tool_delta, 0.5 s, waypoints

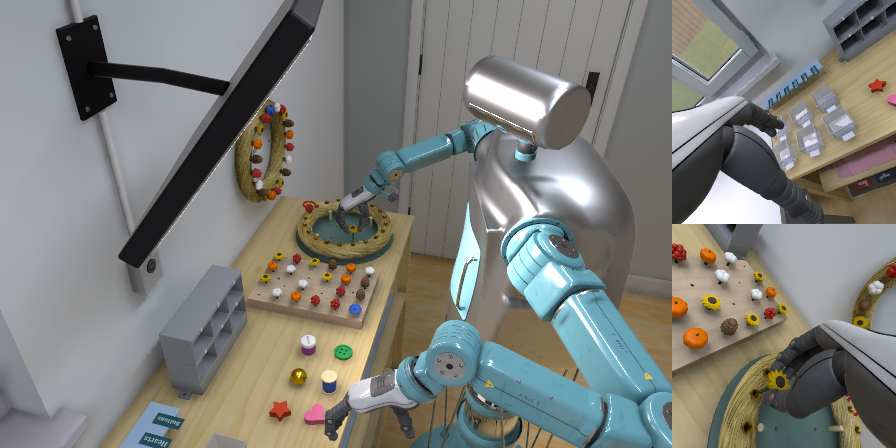R 45 943 1382, 1 100 0, -100 1 -2, 20, tips 15 29 124, 25 63 125, 7 65 125. L 50 753 546, 0 100 0, 100 0 -7, 96, tips 15 12 123, 21 -106 124, 4 -106 125. Base. Camera 1026, 0 56 83, 100 1 0

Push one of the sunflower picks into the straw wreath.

R500496532499500500485t503532487i497485495m499484493 L500500500 B500500500
